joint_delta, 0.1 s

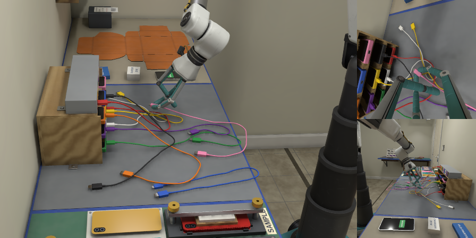R joints 61 64 -91 115 -150 77 104, 488 -373 909, 44 -36 -82, -63 52 -57, 37, tips 0 53 154, 11 5 201, -10 4 200. Torso joints 520. Base. Camera 1068 762 1596, -44 -74 -50, -87 48 5

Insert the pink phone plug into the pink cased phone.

R511513508514514509489498t500500500i480497494m520496493 B500500500
